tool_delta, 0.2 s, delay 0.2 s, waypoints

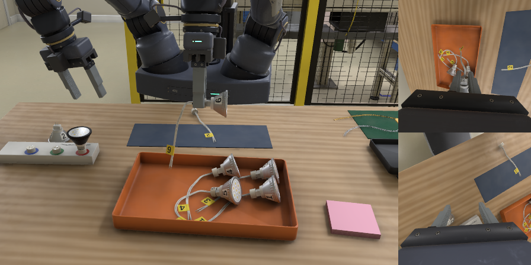R -253 345 817, 29 95 8, 88 -24 -41, 67. L 2 291 652, -2 97 -26, 10 26 96, 16. Camera 450, 0 48 88, 100 0 0

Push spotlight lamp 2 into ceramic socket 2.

R460470504518489475500 L501501500500500500484
